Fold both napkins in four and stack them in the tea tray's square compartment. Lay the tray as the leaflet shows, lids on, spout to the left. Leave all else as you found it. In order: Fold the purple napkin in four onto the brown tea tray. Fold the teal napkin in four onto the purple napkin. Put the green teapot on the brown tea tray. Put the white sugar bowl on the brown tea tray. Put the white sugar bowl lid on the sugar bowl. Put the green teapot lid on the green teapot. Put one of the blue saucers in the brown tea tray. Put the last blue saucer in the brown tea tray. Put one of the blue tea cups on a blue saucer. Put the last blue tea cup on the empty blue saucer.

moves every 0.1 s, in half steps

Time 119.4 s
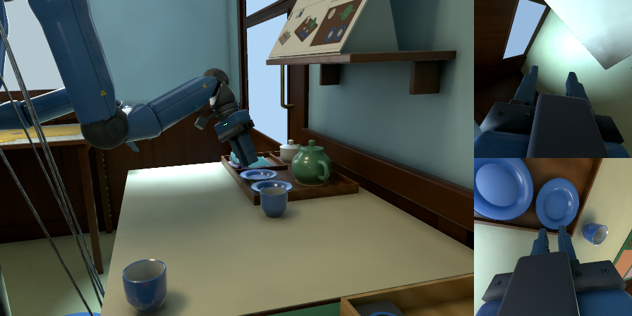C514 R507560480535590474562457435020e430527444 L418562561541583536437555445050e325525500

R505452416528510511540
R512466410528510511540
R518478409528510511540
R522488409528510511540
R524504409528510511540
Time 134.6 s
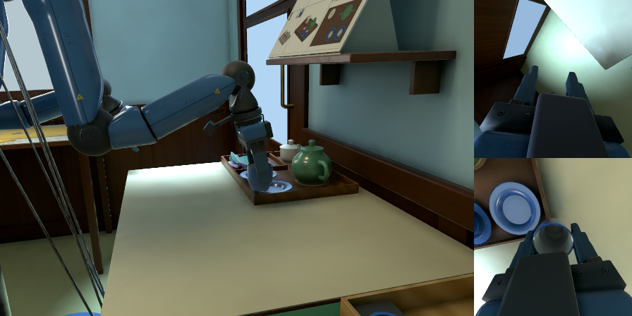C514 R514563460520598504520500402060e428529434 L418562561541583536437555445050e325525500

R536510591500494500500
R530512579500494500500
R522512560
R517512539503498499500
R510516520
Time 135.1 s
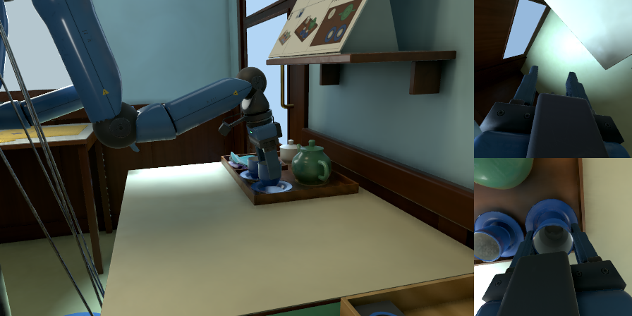C514 R521567477520598505523500403060e438526441 L418562561541583536437555445050e325525500

R505518509
R501518503
R500516500
R500510500
hold
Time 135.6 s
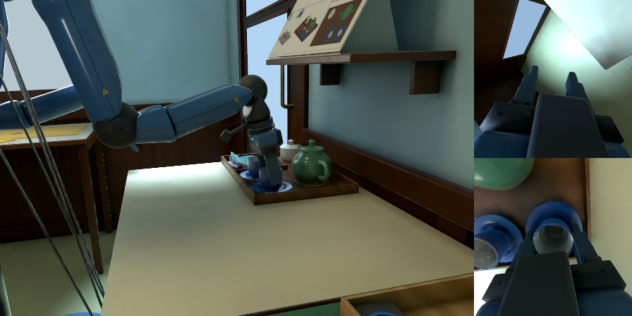C514 R521571478520598505523500403060e438526441 L418562561541583536437555445050e325525500

hold
R500500500500500500516
hold
hold
hold
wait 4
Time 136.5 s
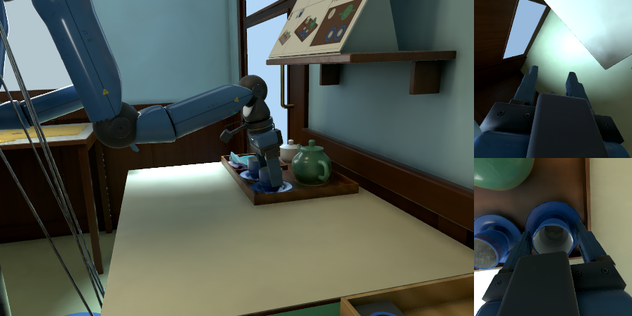C514 R521571478520598505523500403076e438526441 L418562561541583536437555445050e325525500

R496482498
R493466497
R490460497
R490460497
R488464497499504497500
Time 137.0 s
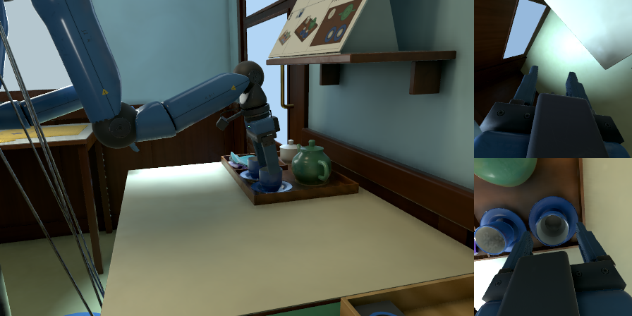C514 R519562477521598505523500403076e438526441 L418562561541583536437555445050e325525500

R482468496500508496500
R462468491500514491500
R444466486501518489500
R447474485500518491500
R457486488499514493500
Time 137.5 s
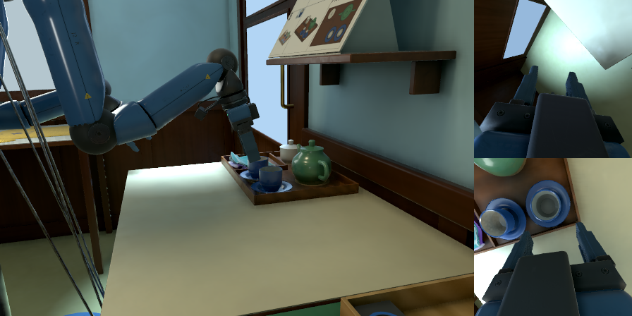C514 R508554474529596502509499400076e428528437 L418562561541583536437555445050e325525500

R463494489501512494500
R462496491501510494500
R447496485500514491500
R434496481501518489500
R434496481501516489500 L498498499
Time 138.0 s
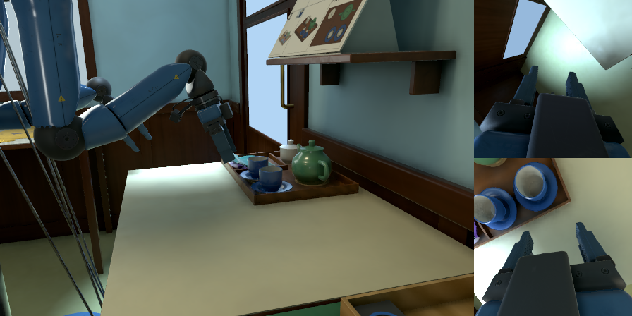C514 R493553470537593498495499400076e414529429 L418562561541583536437555445050e325525500

R445496485502512492500
R462498491500510496500
R478498494499506497500
hold
R498500499
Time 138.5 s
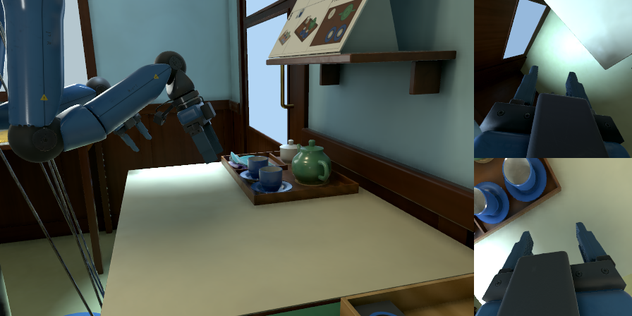C514 R486552468541591495489500401076e407528421 L418562561541583536437555445050e325525500

hold
hold
hold
hold
hold
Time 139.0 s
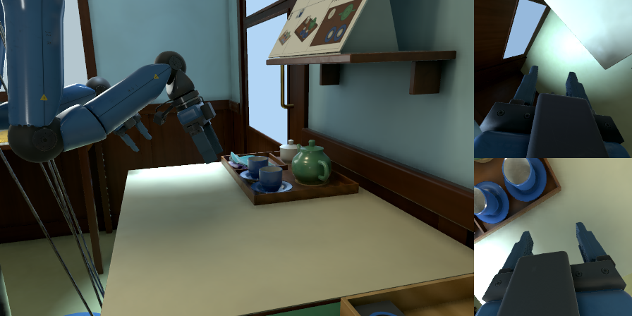C514 R486552468540591495489500401076e407528421 L418562561541583536437555445050e325525500

hold
hold
hold
hold
hold
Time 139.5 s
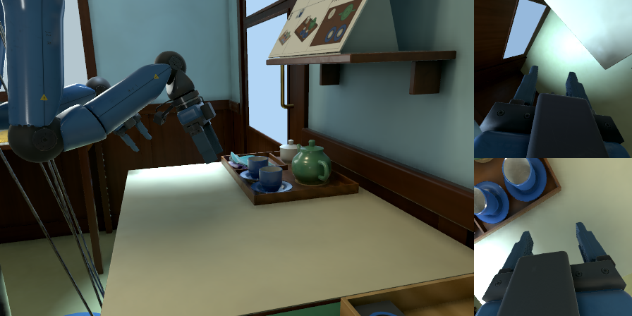C514 R486552468540591495489500401076e407528422 L418562561541583536437555445050e325525500

done
